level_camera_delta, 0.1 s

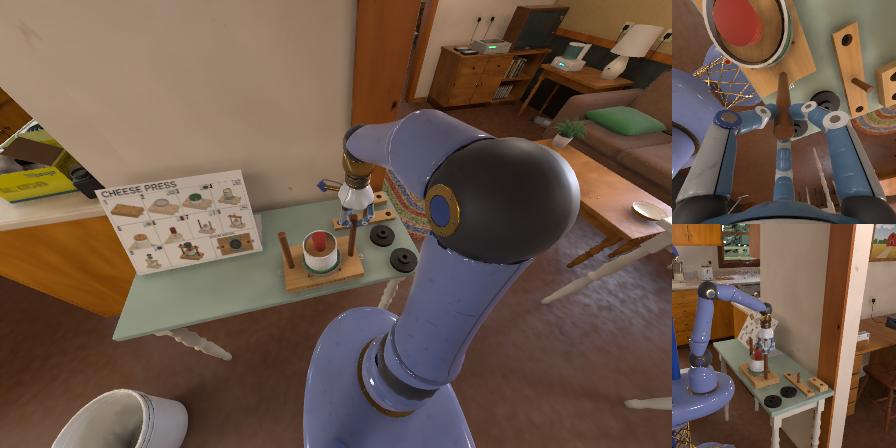R 51 500 424, 0 100 1, 70 -1 71, 15, tips 0 -15 146, 13 7 146, -14 8 146. Base. Camera 716, 0 77 64, 100 0 0

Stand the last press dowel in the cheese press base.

R500503500500500500501t500524486i470484477m529480477 B500500500
